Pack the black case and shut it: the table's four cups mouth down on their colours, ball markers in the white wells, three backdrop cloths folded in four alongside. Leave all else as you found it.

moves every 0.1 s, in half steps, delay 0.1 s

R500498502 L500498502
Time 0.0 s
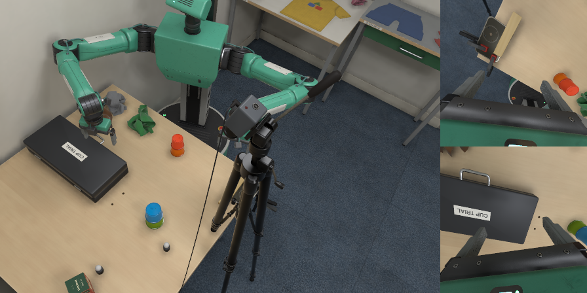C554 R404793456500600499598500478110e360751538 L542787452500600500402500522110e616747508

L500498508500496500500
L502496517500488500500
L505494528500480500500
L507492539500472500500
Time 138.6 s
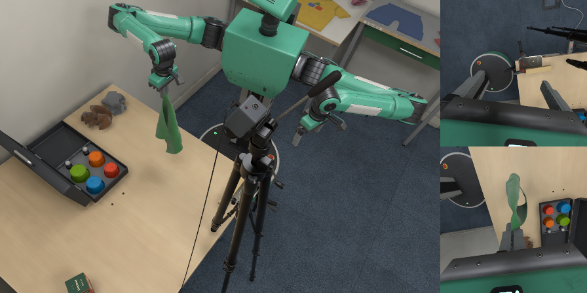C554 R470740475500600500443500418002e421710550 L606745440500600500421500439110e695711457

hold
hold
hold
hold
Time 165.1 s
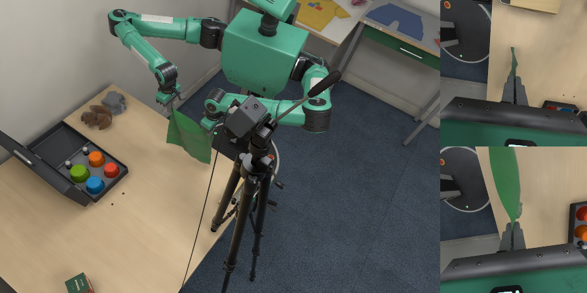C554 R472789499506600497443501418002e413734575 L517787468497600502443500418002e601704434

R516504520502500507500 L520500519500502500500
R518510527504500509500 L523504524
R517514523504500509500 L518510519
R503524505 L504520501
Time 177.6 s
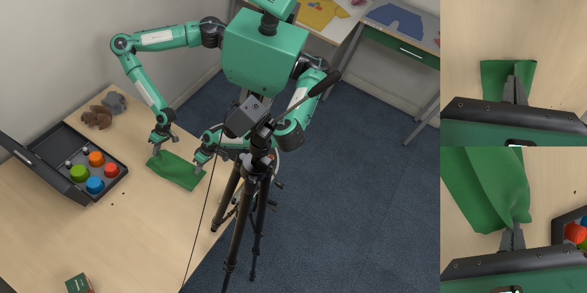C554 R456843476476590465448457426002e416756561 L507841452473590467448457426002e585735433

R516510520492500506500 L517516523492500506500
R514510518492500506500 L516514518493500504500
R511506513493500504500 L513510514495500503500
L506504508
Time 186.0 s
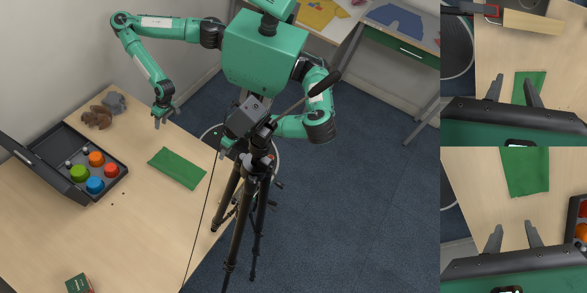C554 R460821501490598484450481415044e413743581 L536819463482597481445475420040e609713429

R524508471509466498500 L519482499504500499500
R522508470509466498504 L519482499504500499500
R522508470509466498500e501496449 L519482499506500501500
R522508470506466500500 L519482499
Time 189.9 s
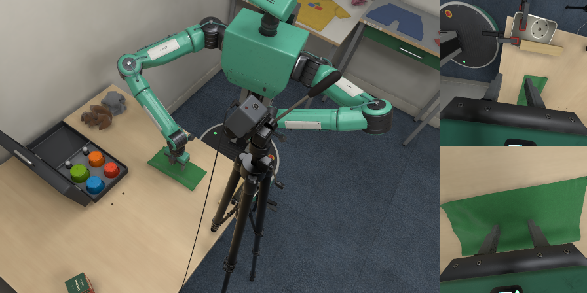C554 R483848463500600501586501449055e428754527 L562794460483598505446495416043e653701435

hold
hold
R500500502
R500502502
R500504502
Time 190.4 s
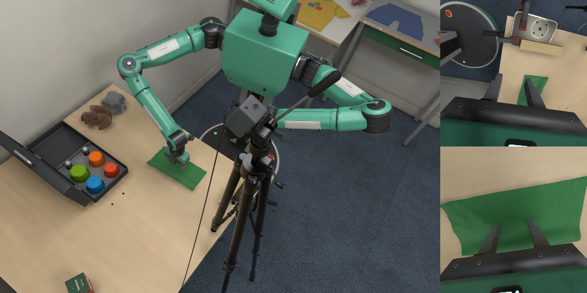C554 R482849463500600501586501449055e428754527 L561794460483598505446495416043e652701435

R502506500498500500500
R502506500
R501506502
R500504502
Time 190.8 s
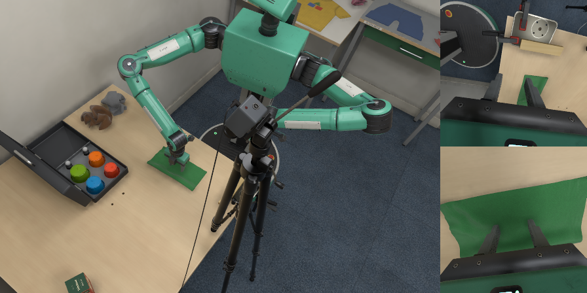C554 R482850463500600500586500449055e428755527 L561794460483598505446495416043e652701435

R500504500
R500504500
R502506500
R501506502
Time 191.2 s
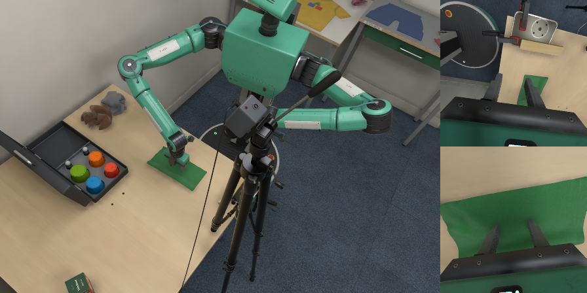C554 R482852463500600500586500449055e429756527 L561794460483598505446495416043e652701435

R501504502
R500498502
hold
hold
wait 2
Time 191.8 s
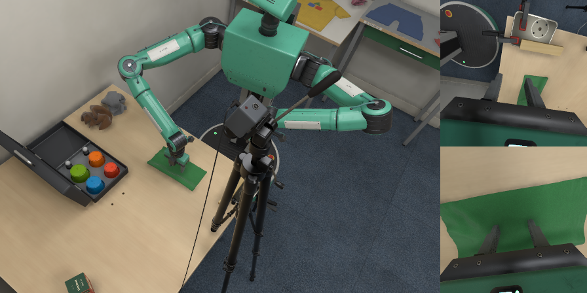C554 R482852463500600500586500449055e428756527 L561794460483598505446495416043e652701435

hold
R501500502
R501502502
R501504502
hold
R501504502500500500495
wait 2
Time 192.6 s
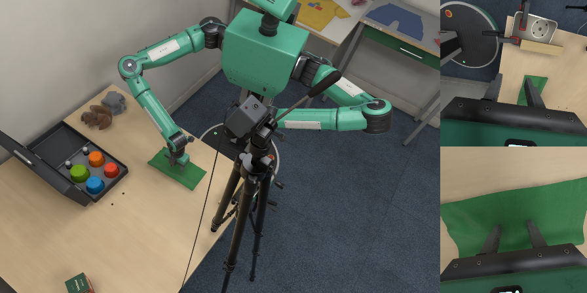C554 R483852463500600499586500449050e428756527 L561794460483598505446495416043e652701435

hold
R500504502500500500495
hold
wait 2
R500504502500500500495
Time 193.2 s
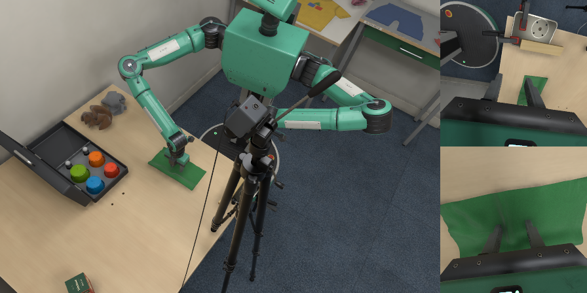C554 R483852463500600499586500449045e428756527 L561794460483598505446495416043e652701435

hold
hold
hold
R500504502500500500495
hold
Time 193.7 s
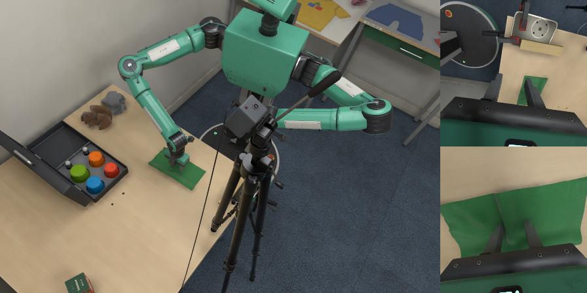C554 R483852463500600499586500449036e428756527 L561794460483598505446495416043e652701435

hold
hold
R501504502500502500496
hold
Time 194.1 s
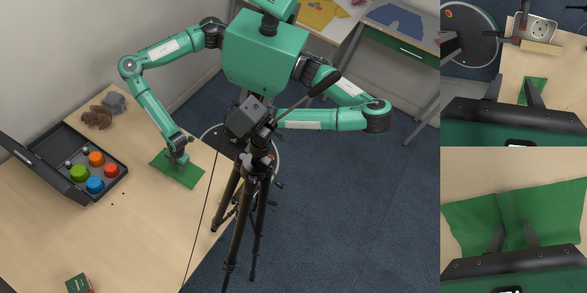C554 R483852463500600499586500449032e428756527 L561794460483598505446495416043e652701435

hold
hold
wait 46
R499504504500500500495
hold
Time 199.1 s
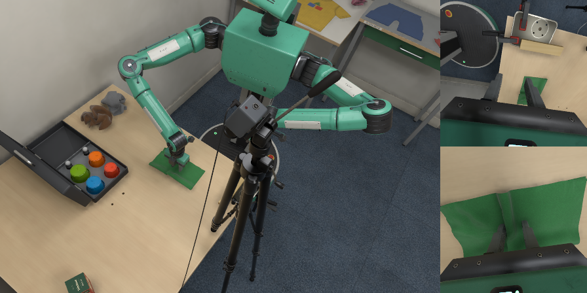C554 R483852463500600499586500448027e428756527 L561794460483598505446495416043e652701435

hold
hold
R501504502502500500495
hold
hold
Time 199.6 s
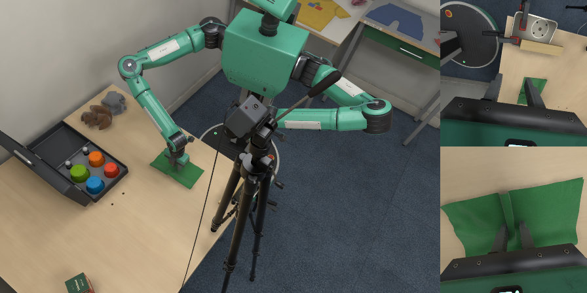C554 R483852463500600500586500448022e429756527 L561794460483598505446495416043e652701435

hold
R500504502500500500495
hold
hold
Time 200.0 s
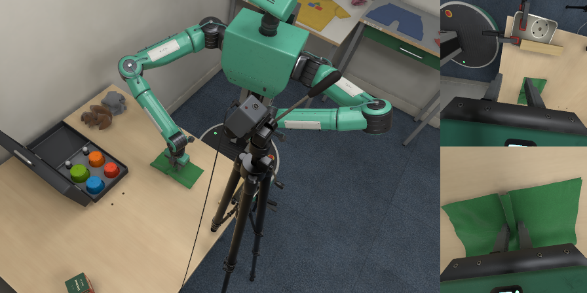C554 R483852463500600500586500448018e429756527 L561794460483598505446495416043e652701435

hold
R499504504500500500495
hold
hold
hold
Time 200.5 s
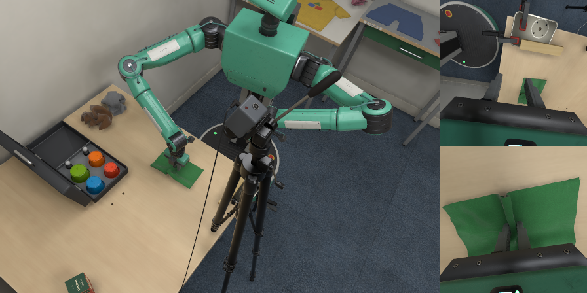C554 R483852463500600500586500448014e428756527 L561794460483598505446495416043e652701435

R500504502500500500496
hold
R499504504500500500495
hold
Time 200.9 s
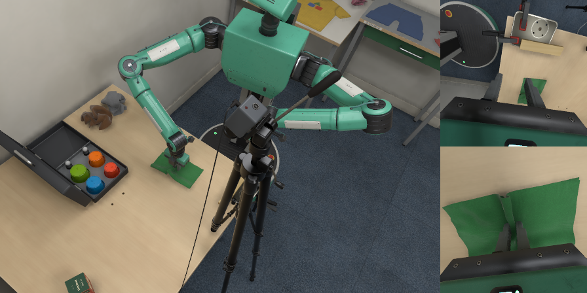C554 R483852463500600499586499448010e428756527 L561794460483598505446495416043e652701435

R500506502500500500495
R500504502500500500495
R501504502500500500495
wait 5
R500490502
R500480502
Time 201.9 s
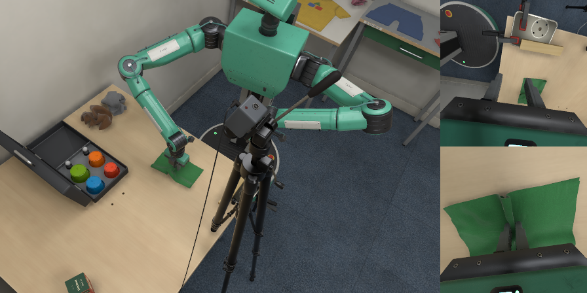C554 R483852463500600499585499448009e428756527 L561794460483598505446495416043e652701435

R500466502
R501456502502498500500
R501450502
R501448502
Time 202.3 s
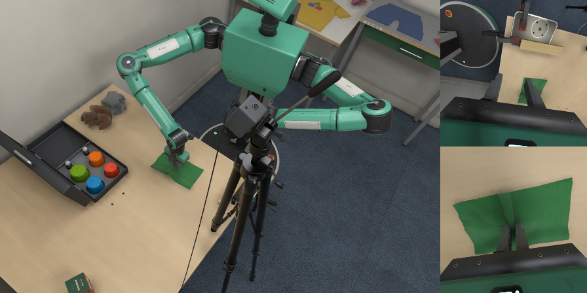C554 R483844463500600500586500449009e427752528 L561794460483598505446495416043e652701435

R502448500
R500448500
R500450502
R500450502
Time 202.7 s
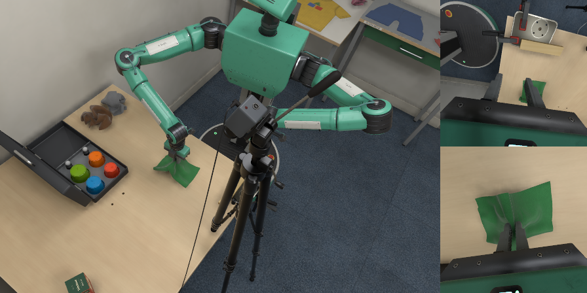C554 R483834463500600500586500449009e425747530 L561794460483598505446495416043e652701435

R502450500
R501450502
R495452503
R489458503500504500500e497474505
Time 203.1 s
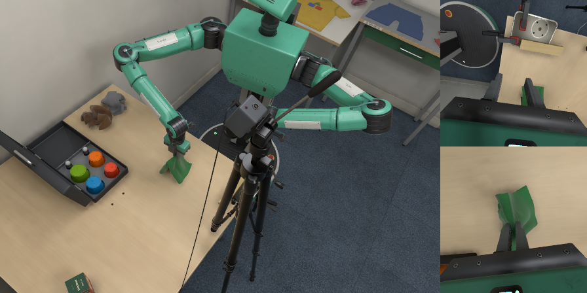C554 R482824463500600500586500449009e424742532 L561794460483598505446495416043e652701435

R480466505500514500500e493476513
R471476509500526502500e491488518
R462482513502532500500
R455484514500534500500
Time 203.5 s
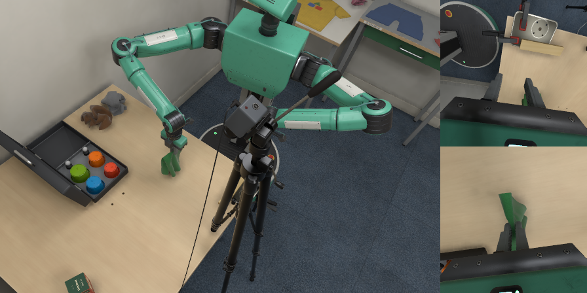C554 R478817464500600500579500438009e422738536 L561794460483598505446495416043e652701435

R454486511500534500500
R456486512500534502500
R456486512500534502500
R455486514500534500500
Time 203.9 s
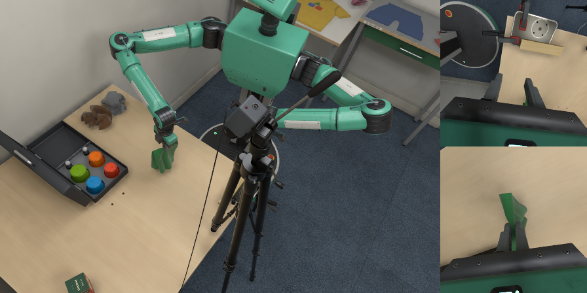C554 R468815466500600500561500421009e419738543 L561794460483598505446495416043e652701435

R455486514500534500500
R456486512500534500500
R454484511500534502500
R456484512500534502500
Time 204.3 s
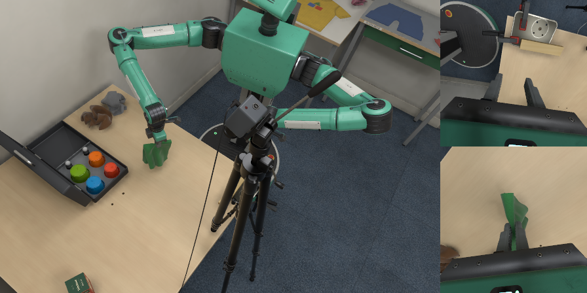C554 R458812469500600500540500408009e417737550 L561794460483598505446495416043e652701435

R456484512500534502500
R458486512500534500500
R464488512500528500500e495492519 Le498504500
R473492510500520500500
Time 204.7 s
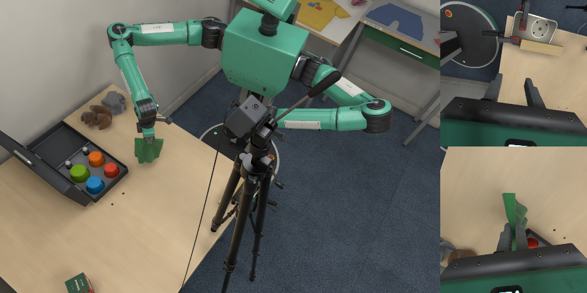C554 R449809471500600500516500401008e415736556 L561794460483598505446495416043e652701435

R486494505500510500500
hold
hold
hold
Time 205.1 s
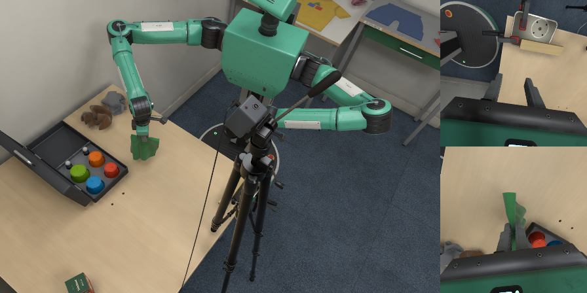C554 R446809472500600500510500400008e415735558 L561794460483599505446495416043e652701435

hold
hold
hold
hold
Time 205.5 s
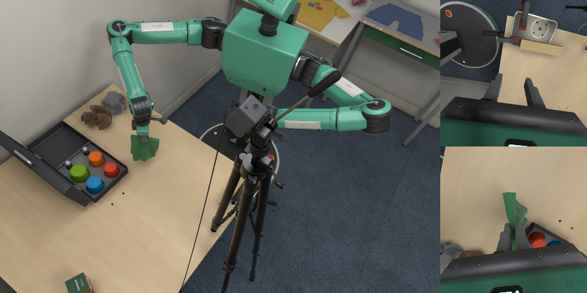C554 R446809472500600500510500400008e415735558 L561794460483599505446495416043e652701435

hold
hold
hold
hold
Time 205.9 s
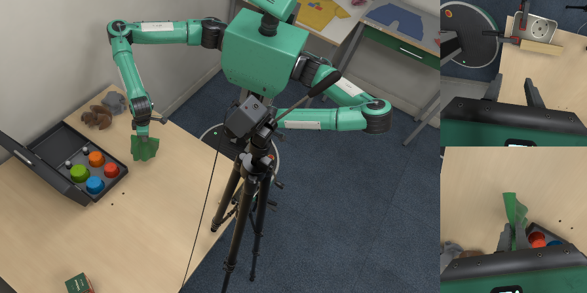C554 R446809472500600500510500400008e415735558 L561794460483599505446495416043e652701435

hold
hold
hold
hold
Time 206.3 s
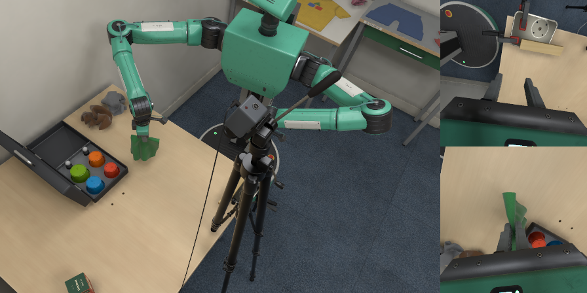C554 R446809472500600500510500400008e415735557 L561794460483599505446495416043e652701435

hold
hold
hold
hold
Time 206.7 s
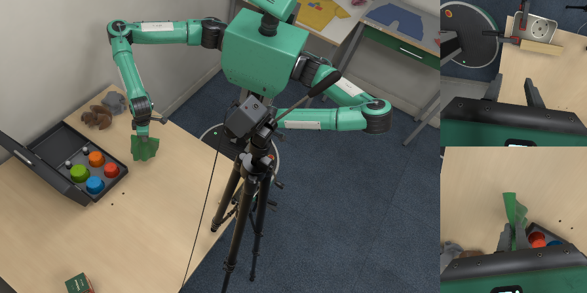C554 R446809472500600500510500400008e415735557 L561794460483599505446495416043e652701435

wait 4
R479496503498506501500
R454492503493512502500
R429490505489518503500
R412488505486520507500
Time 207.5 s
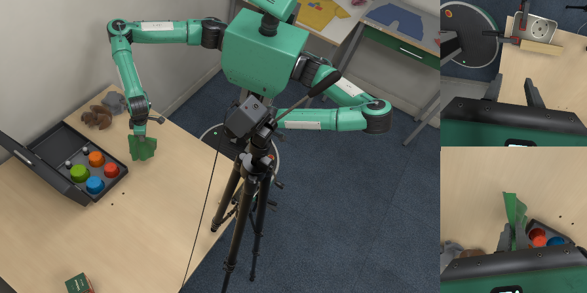C554 R440808472499600497504497400008e414736563 L561794460483598505446495416043e652701435

R402488504484522506500
R402488504484522506500
R402488504484524506500e498498534
R404486505486524507500e499494531
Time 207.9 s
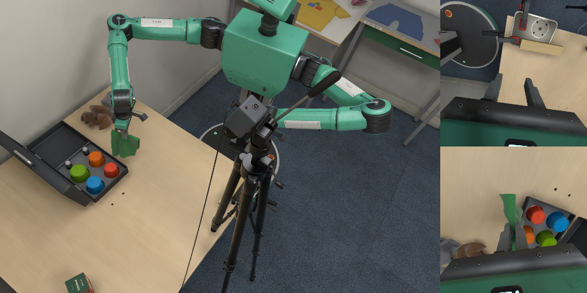C554 R420806473494599487489487402008e413736572 L561794460483599505446495416043e652701435

R403484507486524507500
R403486507486522507500
R402486506484522506500
R402488506484522506500
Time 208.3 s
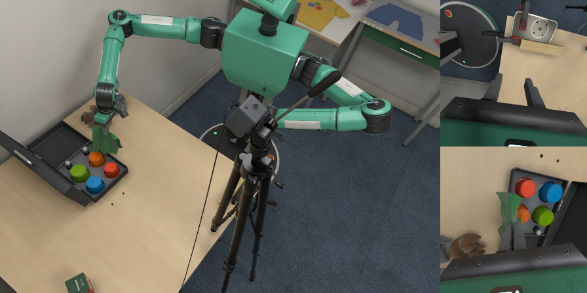C554 R399803474487597479473476407003e413736578 L561794460483599505446495416043e652701435

R402488502484522506500
R405492499484520506500
R404500495484516506500
R405506493484512506500e498504483
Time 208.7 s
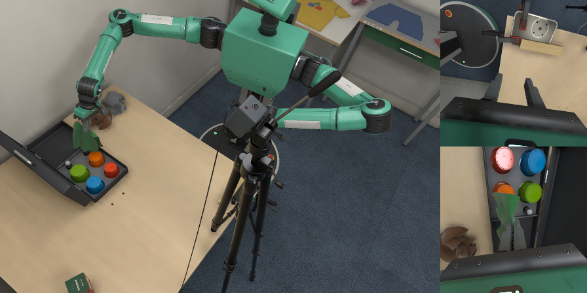C554 R378802474480593470461465415003e413738579 L561794460483599505446495416043e652701435

R406508489484508506500
R404508488484508506500
R404510488484510506500
R406510489484510506500
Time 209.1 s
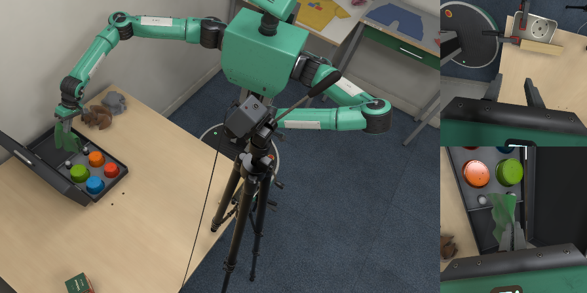C554 R357804472475589462456454422003e413740574 L561794460483599505446495416043e652701435

R406510489484508506500
R410512488484508506500
R432518491488508507500
R461526492493504504500
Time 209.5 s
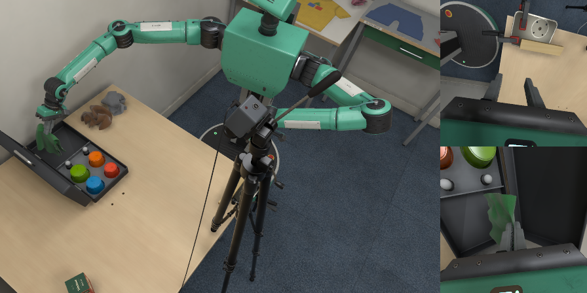C554 R337808470469583454453445431003e414745565 L561794460483599505446495416043e652701435

R483530494
R495536495
R499538496
R503536497
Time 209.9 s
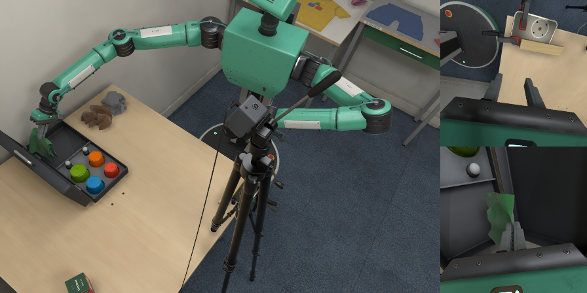C554 R333815468468582453453443432003e415750559 L561794460483599505446495416043e652701435

R502520500500502502500
R504504501
hold
hold
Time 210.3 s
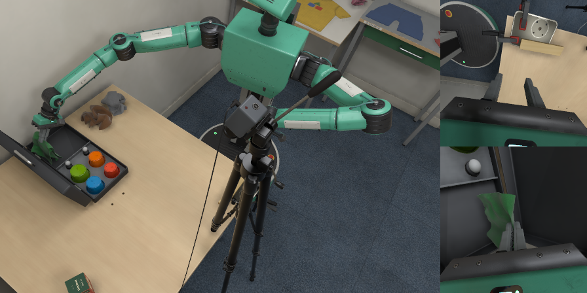C554 R333819468467582453453443433003e416752558 L561794460483599505446495416043e652701435

hold
hold
hold
R504494501
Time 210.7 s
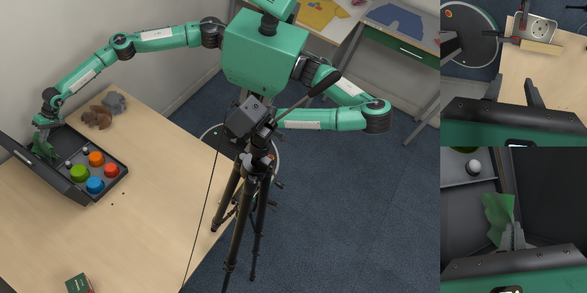C554 R333819468467582453453443433003e416752558 L561794460483599505446495416043e652701435

hold
hold
R504496501
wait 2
R505510503
R507524506
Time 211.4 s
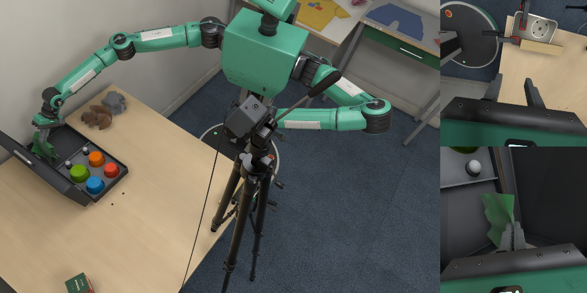C554 R333820468467582453453443433003e416752558 L561794460483599505446495416043e652701435

R508528508
R510522511
R513516516
R516514518
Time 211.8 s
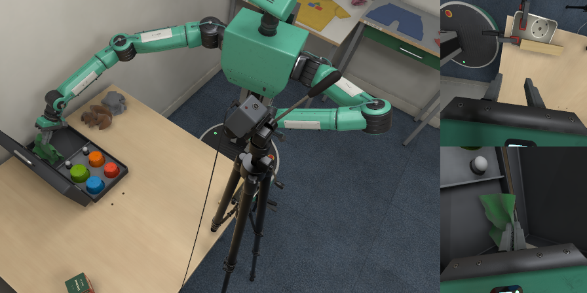C554 R335826470467582453453443433003e416754560 L561794460483599505446495416043e652701435

R516512520
R516512520
R516512520
R516514520
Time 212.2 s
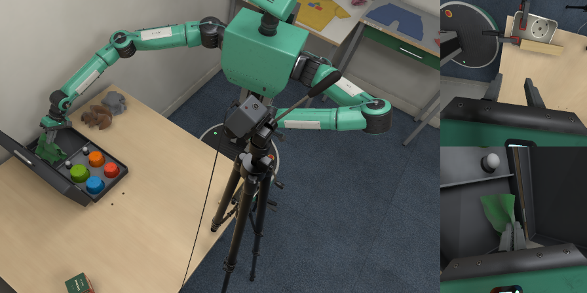C554 R337829474466582453453442433003e415754566 L561794460483599505446495416043e652701435

R516514518
R514514520
R514516518
R516516518
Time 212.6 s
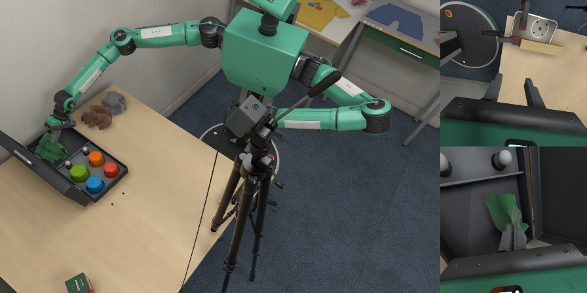C554 R340833478466582453453442433003e415754570 L561794460483599505446495416043e652701435

R514514518
R514514518
R514516518e499500506
R514518518e499500506
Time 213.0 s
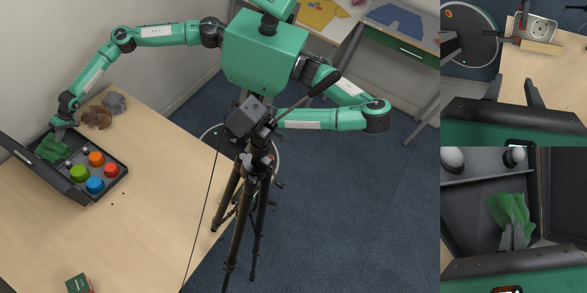C554 R342837481467582453453443433003e414754574 L561794460483599505446495416043e652701435

R514516518
R516516517
R515514516
R513514516
